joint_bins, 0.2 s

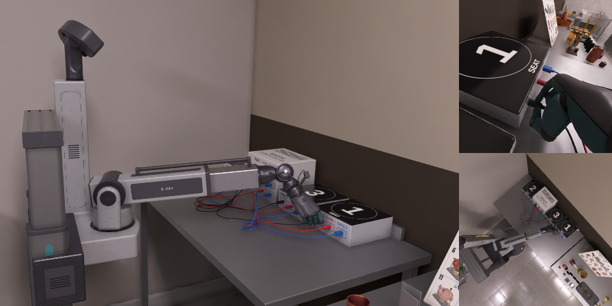R joints 17 96 162 -24 -65 82, 763 -270 29, 41 13 -90, 8 -99 -11, 0, tips 14 38 103, 19 59 103, 7 33 70, -8 28 65, -17 31 57. Torso joints 452. Base. Camera -188 -1574 683, 40 89 -24, 92 -40 3

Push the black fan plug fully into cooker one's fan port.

128 128 129 128 128 128 0 128 128 128 128 128 128 128 128 128 128 128 128 128 128 128 128 128 128 128
